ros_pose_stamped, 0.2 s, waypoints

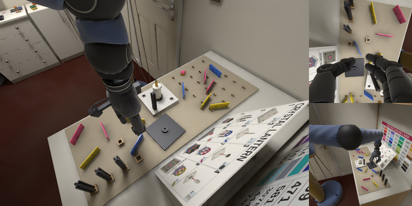R 724 -550 1066, -7 0 -100, -96 29 7, 27, tips 0 -25 177, 15 24 178, -15 24 178. Base. Camera 952 -676 1472, -41 45 -79, 80 60 -7
pose: {position: {x: 0.7245, y: -0.5499, z: 1.0664}, orientation: {x: 0.597, y: -0.801, z: -0.019, w: 0.029}}
gripper: {position: 0.0265}
thumb: {thumb_x: 0.0000, thumb_y: -0.0253, thumb_z: 0.1766}
index: {index_x: 0.0152, index_y: 0.0238, index_z: 0.1782}
middle: {middle_x: -0.0152, middle_y: 0.0237, middle_z: 0.1782}
base: {forward: 0.0000, left: 0.0000, turn_left: 0.000}

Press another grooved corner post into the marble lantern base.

pose: {position: {x: 0.7386, y: -0.6019, z: 1.0664}, orientation: {x: 0.472, y: -0.881, z: -0.020, w: 0.025}}
gripper: {position: 0.0263}
thumb: {thumb_x: 0.0000, thumb_y: -0.0251, thumb_z: 0.1766}
index: {index_x: 0.0152, index_y: 0.0237, index_z: 0.1781}
middle: {middle_x: -0.0152, middle_y: 0.0239, middle_z: 0.1782}
base: {forward: 0.0000, left: 0.0001, turn_left: 0.000}
